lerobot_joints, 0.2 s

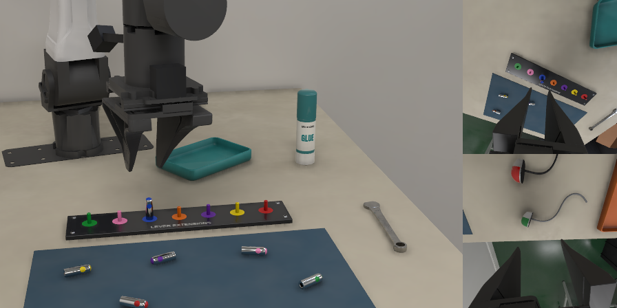R joints 0 24 75 80 88 0, 396 -296 920, 0 3 -100, 1 100 3, 75. L joints -7 6 109 63 88 -5, 320 330 874, 4 -3 -100, -4 100 -3, 30. Camera 1013 164 1146, -88 33 -35, 36 93 0
{"right_j1.pos": -0.2, "right_j2.pos": 24.2, "right_j3.pos": 75.4, "right_j4.pos": 80.3, "right_j5.pos": 88.2, "right_j6.pos": 0.4, "right_grip.pos": 100, "left_j1.pos": -7.2, "left_j2.pos": 6.0, "left_j3.pos": 108.6, "left_j4.pos": 63.0, "left_j5.pos": 88.0, "left_j6.pos": -4.6, "left_grip.pos": 40}

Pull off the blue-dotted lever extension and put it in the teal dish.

{"right_j1.pos": -0.2, "right_j2.pos": 24.2, "right_j3.pos": 75.4, "right_j4.pos": 80.3, "right_j5.pos": 88.2, "right_j6.pos": 0.4, "right_grip.pos": 100, "left_j1.pos": -7.1, "left_j2.pos": 7.2, "left_j3.pos": 110.0, "left_j4.pos": 61.4, "left_j5.pos": 88.4, "left_j6.pos": -4.5, "left_grip.pos": 40}
